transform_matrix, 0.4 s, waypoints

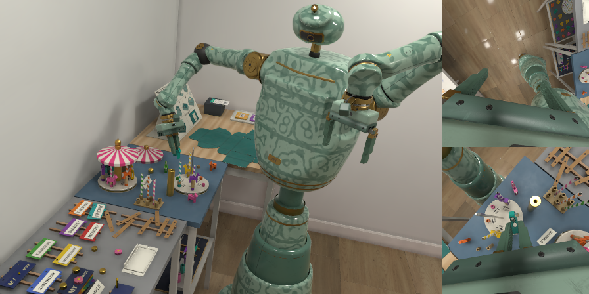R 287 -407 168, -1 44 -90, 100 3 0, 13. L 300 350 502, 0 0 -100, 0 -100 0, 110. Base. Camera 1250 880 948, -62 -66 -42, -76 65 11
right matrix: -0.022 1.000 -0.015 0.287 0.898 0.026 0.440 -0.407 0.440 -0.004 -0.898 0.168; gripper: 0.013
left matrix: 1.000 0.001 0.000 0.300 0.001 -1.000 0.001 0.350 0.000 -0.001 -1.000 0.502; gripper: 0.110
base: 0.000 0.000 0.000

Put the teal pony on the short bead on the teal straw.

right matrix: -0.025 1.000 -0.008 0.286 0.897 0.026 0.441 -0.380 0.441 0.004 -0.898 0.166; gripper: 0.008
